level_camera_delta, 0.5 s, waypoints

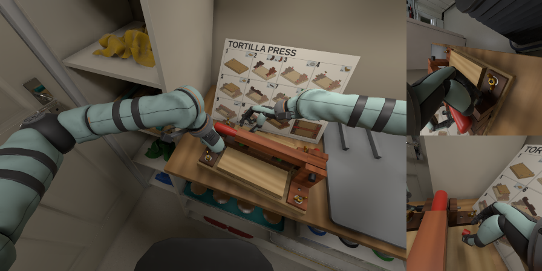R 145 423 361, -48 85 -24, -44 0 90, 16, tips 12 20 105, 13 59 105, 6 37 62. L 29 419 285, 3 86 50, -78 -30 55, 0, tips 17 -37 68, 15 -40 104, 5 -37 62. Base. Camera 507, 0 79 61, 100 0 0

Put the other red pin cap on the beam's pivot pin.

R500516500500500500501t500500500i500500500m500500500 L500499502500499500500t500500500i500499500m500500500 B500500500
